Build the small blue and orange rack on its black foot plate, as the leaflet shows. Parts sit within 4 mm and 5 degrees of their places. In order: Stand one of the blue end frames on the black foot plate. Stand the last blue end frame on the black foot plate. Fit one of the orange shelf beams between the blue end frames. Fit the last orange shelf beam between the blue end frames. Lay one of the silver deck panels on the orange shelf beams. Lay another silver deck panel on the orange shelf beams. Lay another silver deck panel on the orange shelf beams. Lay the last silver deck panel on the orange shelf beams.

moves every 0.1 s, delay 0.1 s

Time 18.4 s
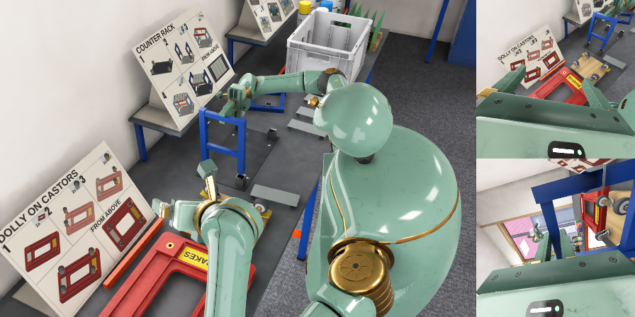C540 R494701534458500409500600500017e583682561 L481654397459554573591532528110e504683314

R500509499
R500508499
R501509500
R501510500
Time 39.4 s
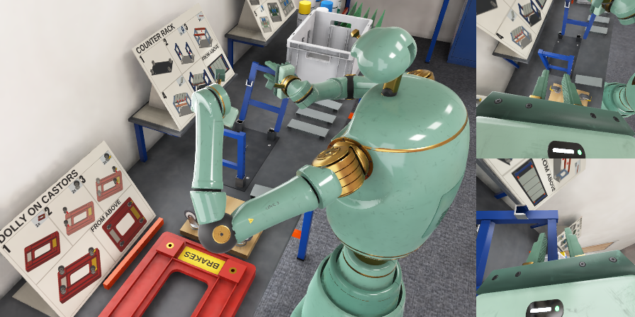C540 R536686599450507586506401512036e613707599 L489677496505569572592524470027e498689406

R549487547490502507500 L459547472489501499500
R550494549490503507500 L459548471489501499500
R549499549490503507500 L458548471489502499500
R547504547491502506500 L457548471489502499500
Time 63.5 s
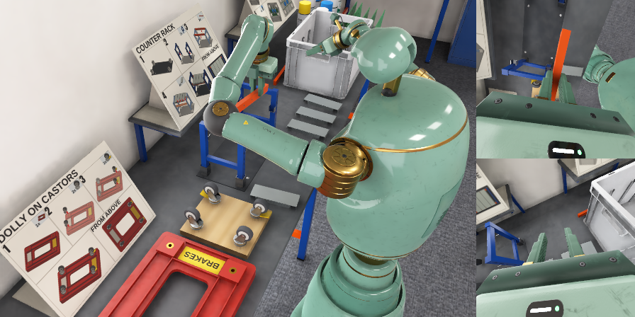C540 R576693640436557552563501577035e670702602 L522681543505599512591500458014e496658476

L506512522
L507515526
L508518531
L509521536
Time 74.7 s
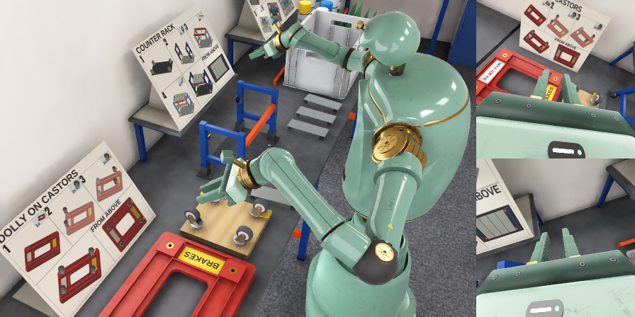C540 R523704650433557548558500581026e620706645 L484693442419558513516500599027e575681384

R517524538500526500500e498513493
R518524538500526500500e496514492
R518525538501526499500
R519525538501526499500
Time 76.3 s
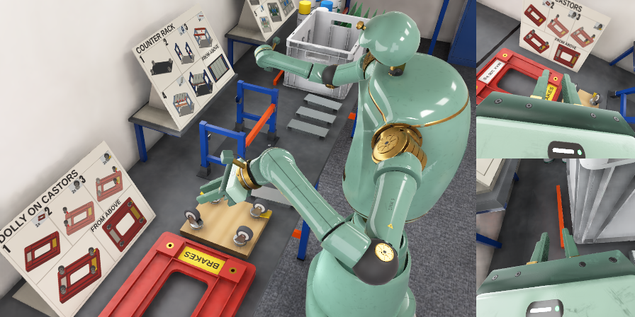C540 R549743702528557577594500466026e600717634 L484692442419558513516500599027e575681384

R504515507500503501500
R502509504500501500500
R501504502
hold
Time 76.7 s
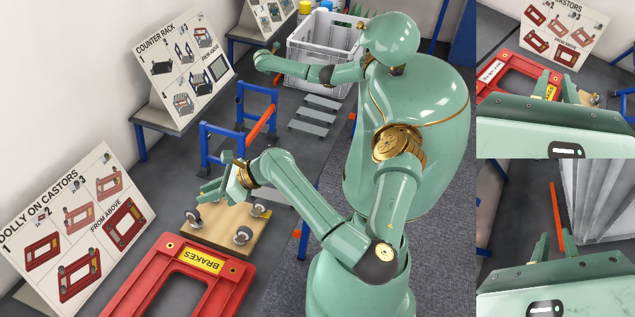C540 R550748705532557575592500461026e599717634 L484692442419558513516500599027e575681384

hold
R500500500
hold
R501501500
R503508503
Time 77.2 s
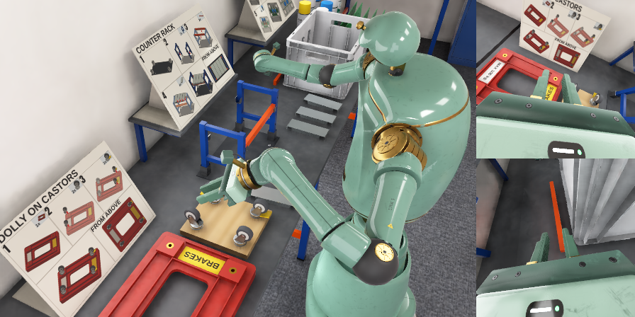C540 R550749705532557576592500461026e599717634 L484692442419558513516500599027e575681384

R506516506501500501500
R507521508
R506521508
R505519507
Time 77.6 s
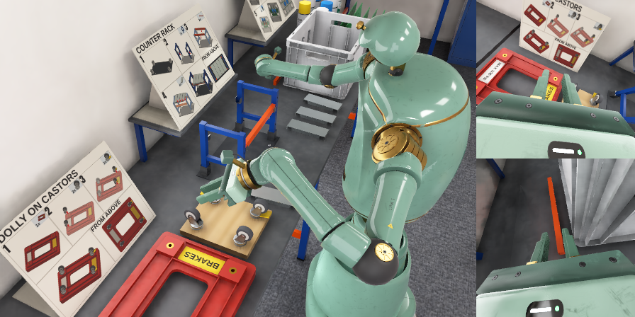C540 R553756708531557576592501461026e600717634 L484692442419558513516500599027e575681384

R504517506
R503514506
R502512505
R501509503
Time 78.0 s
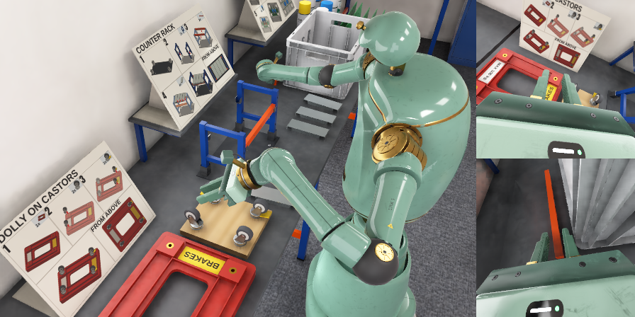C540 R554763710531557576592501461026e598717634 L484692442419558513516500599027e575681384

R501506502
R501503502
hold
hold
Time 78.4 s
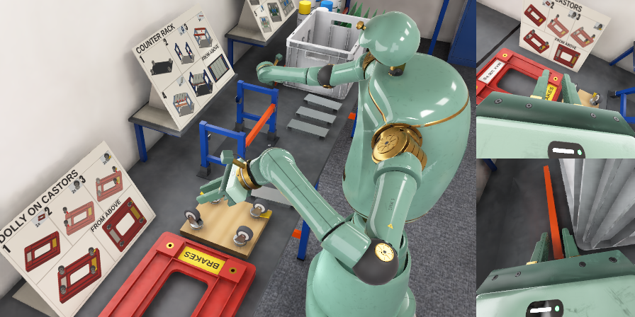C540 R554765711531557576592501461026e598717633 L484692442419558513516500599027e575681384

R500499500500501500473
R501500500
hold
hold
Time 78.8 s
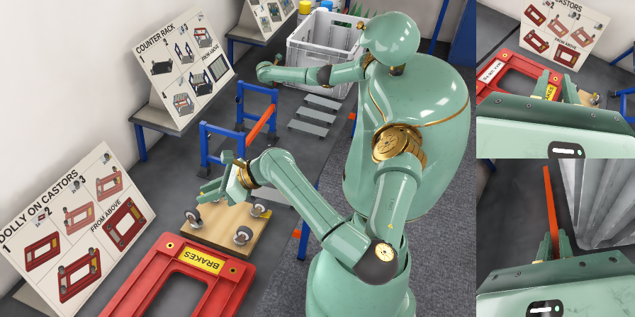C540 R554765711532557576592501461013e597716633 L484692442419558513516500599027e575681384

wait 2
R498499493
R495498486500499500500
R492497480
R491496477501498500500
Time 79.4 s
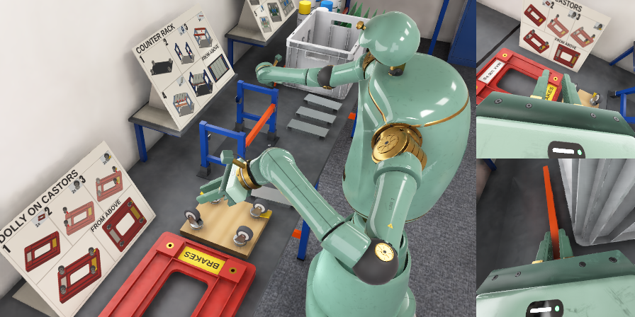C540 R553764707531557576592501461013e598719632 L484692442419558513516500599027e575681384

R490497472501497500500
R490497468501496500500
R489497464500494500500
R488498461500493500500
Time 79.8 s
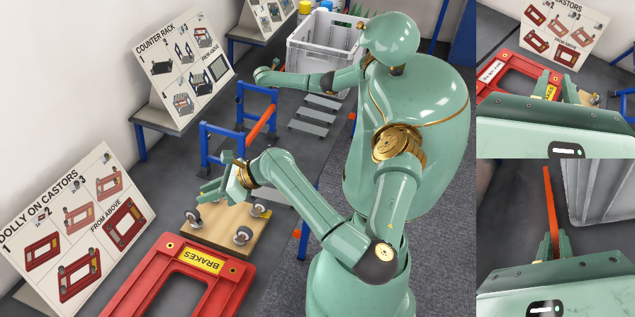C540 R548763695527557577594502466013e602724629 L484692442419558513516500599027e575681384

R489499461501492499500
R490500463501491499500
R491500467501491500500
R492501471500492500500
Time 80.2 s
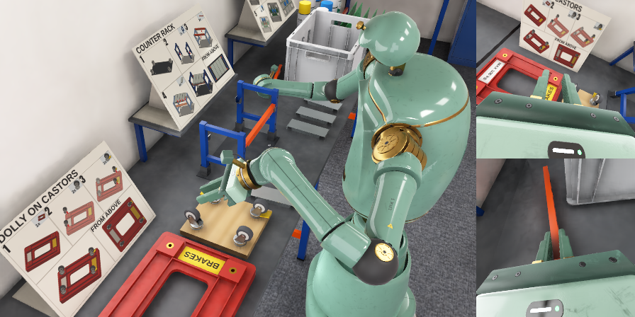C540 R544763680518557580597501478013e606730624 L484692442419558513516500599027e575681384

R493502474500493499500
R494502477501493499500e504504497
R494502481501494500500
R495501486500496500500
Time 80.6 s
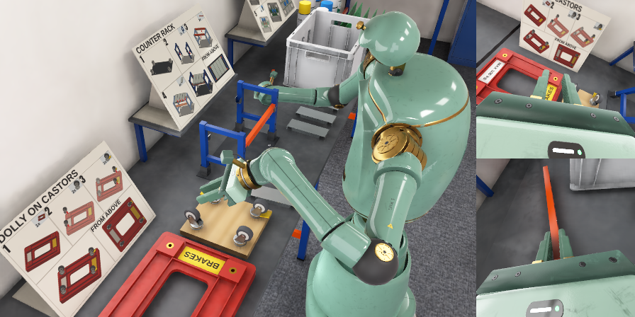C540 R541764669509557582599501488013e608733622 L484693442419558513516500599027e575681384

R497501490500497500500
R498502492
R499502495
R499502497
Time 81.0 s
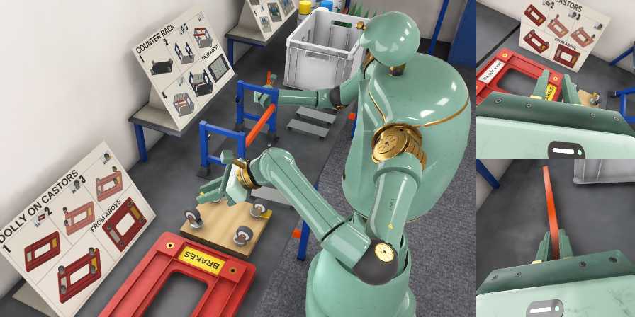C540 R540764665506557582600501491013e608733621 L484692442419558513516500599027e575681384

hold
hold
hold
R500500500
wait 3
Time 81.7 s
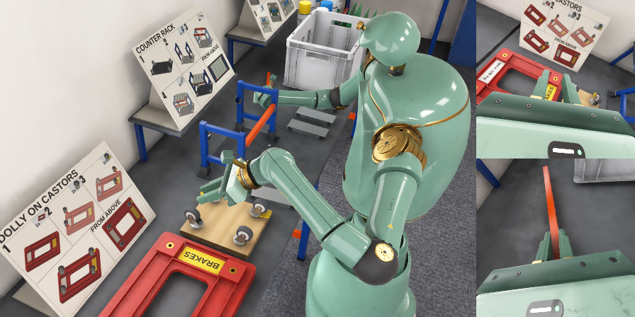C540 R539764665506557582600501491013e608734620 L484692442419558513516500599027e575681384

R500499500
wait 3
R501500500500500500515
R501500500500500500513
hold
hold
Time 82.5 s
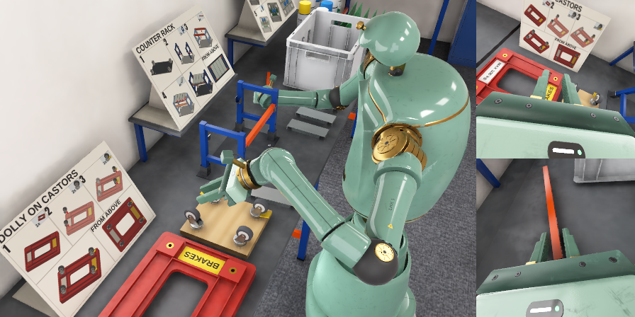C540 R539765665506557582600501491026e608734620 L484692442419558513516500599027e575681384

R500498500
R500492500500499500500
R500484501
R500477505497500500500
R501473511493500500500
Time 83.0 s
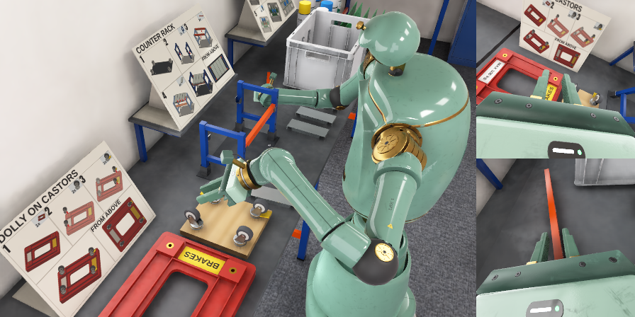C540 R539760665506557582600501492026e608733621 L484692442419558513516500599027e575681384

R501470520488500501500
R502470529485500501500
R502471533484500501500
R503473532485500501500
